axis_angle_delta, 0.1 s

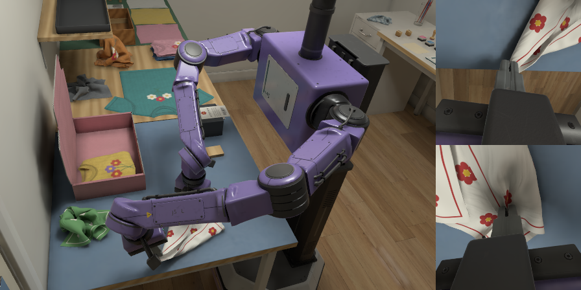R 422 123 15, 3 4 -100, 76 -65 0, 3. L 557 275 64, -30 -14 -94, -95 2 30, 1. Base. Camera 632 825 896, -28 -71 -64, -95 31 7

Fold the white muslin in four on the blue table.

right position: 0.2 -0.1 -0.2; gripper: 0.4
left position: 0.1 0.0 0.0; gripper: 0.4
